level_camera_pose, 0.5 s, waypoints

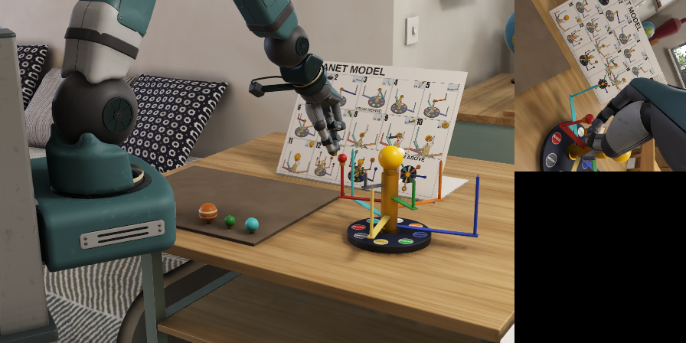R 134 366 1391, 25 96 -10, 45 -3 89, 4, tips 15 32 124, 16 57 126, 7 45 63. Base. Camera 1372, -1 29 96, 100 3 0
R533592598525596490545497589004t500500500i500500500m500500500 B500500500

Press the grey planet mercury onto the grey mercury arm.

R547594590523596488554498584000t501510497i501491497
